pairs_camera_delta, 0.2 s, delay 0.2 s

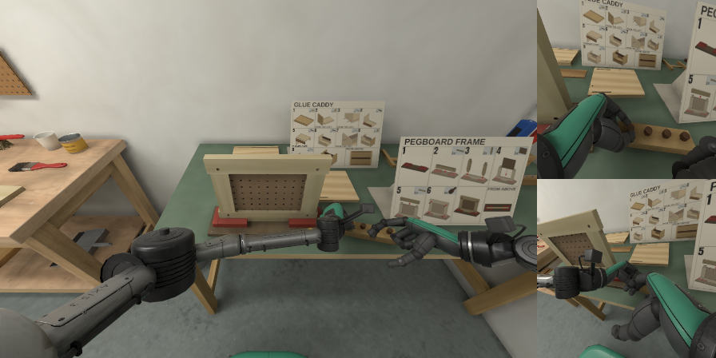R 275 163 452, -75 56 36, -5 -58 81, 67, tips 15 6 124, 24 88 126, 7 88 126, -10 40 66, -21 39 60. L 264 141 610, 69 47 55, 15 65 -75, 3, tips 15 -34 124, 16 -59 126, 6 -44 68, -10 -40 60, -21 -40 54. Base. Head 0 39. Camera 557, 0 -75 -66

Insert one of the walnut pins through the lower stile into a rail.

R: position x=-3 y=-4 z=-4 rotation rx=-0.5 ry=+0.0 rz=+0.0 grip=-1 thumb thumb_x=+0 thumb_y=+0 thumb_z=+0 index index_x=+0 index_y=+0 index_z=+0 middle middle_x=+0 middle_y=+1 middle_z=+0 ring ring_x=+0 ring_y=+0 ring_z=+0 little little_x=+0 little_y=+0 little_z=+0 | L: position x=-31 y=-29 z=-65 rotation rx=+3.1 ry=+0.3 rz=+9.1 grip=-3 thumb thumb_x=+1 thumb_y=-9 thumb_z=-3 index index_x=+1 index_y=+9 index_z=-3 middle middle_x=+0 middle_y=+0 middle_z=-4 ring ring_x=+0 ring_y=-1 ring_z=-2 little little_x=+0 little_y=-1 little_z=-2 | base forward=+0 left=+0 turn_left=+0.0 | head pan=+0.1 tilt=+0.0
